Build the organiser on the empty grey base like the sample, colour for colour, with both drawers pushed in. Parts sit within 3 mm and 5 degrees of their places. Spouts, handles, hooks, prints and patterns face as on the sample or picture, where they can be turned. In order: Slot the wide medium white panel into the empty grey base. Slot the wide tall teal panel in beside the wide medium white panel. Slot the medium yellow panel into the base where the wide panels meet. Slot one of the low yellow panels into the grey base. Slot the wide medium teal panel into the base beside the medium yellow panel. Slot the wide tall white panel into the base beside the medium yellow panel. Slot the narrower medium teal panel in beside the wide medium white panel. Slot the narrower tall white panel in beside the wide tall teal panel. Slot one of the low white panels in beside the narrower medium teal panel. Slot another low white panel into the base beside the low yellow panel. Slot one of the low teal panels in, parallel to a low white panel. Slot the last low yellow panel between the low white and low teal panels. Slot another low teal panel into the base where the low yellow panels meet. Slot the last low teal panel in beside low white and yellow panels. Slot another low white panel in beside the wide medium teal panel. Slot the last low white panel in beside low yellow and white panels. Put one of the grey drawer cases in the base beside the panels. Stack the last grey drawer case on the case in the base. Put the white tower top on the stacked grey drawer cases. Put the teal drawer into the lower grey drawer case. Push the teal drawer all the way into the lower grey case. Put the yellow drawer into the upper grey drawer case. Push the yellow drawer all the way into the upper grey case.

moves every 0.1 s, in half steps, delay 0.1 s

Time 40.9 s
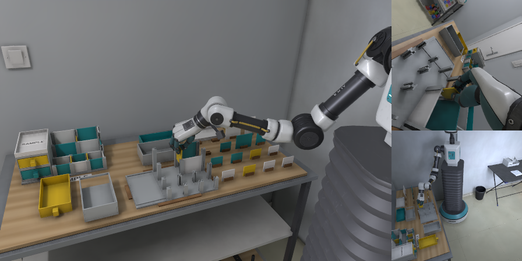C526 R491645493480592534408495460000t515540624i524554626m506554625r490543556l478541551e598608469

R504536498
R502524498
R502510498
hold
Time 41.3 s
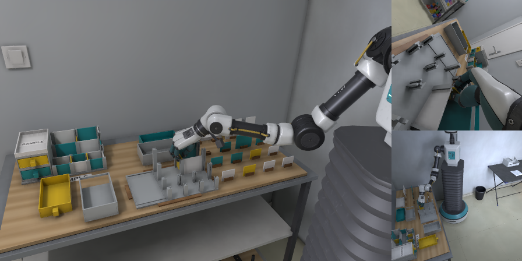C526 R491653493480592534408495460000t515540624i524554626m506554625r490543556l478541551e598609468

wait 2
Rt501506498i499497499m499496498
Rt500499500i500499500m500499500
Rt500498500i500502500m500502500
Rt500496500i500504500m500504500
Rt500493499i501510500m500508499r500499502l500499502
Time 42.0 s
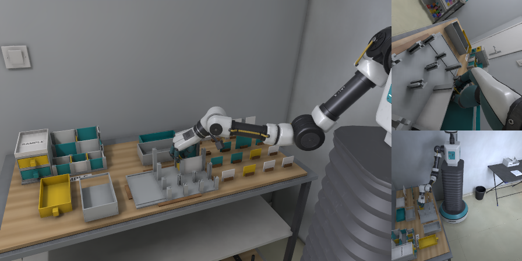C526 R491654493480592534408495460003t515538624i524556626m506556626r490543556l478541551e598609468

Rt500493500i500507500r500497503l501497503
Rt500496500m500504500r500498506l500498505
Ri499500499r500499504
R502482498l500500502
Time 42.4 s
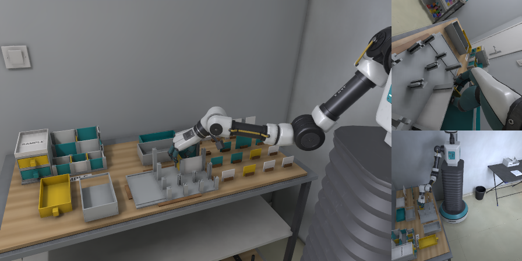C526 R491654493480592534408495460017t515531624i524563626m506563625r490540560l478539555e599609468

R502462498m500499500r500500502l501500502
R504434498498506500500r500500502
R508410501496516500500r500500502
R518404505494526502500r500500502l500500502
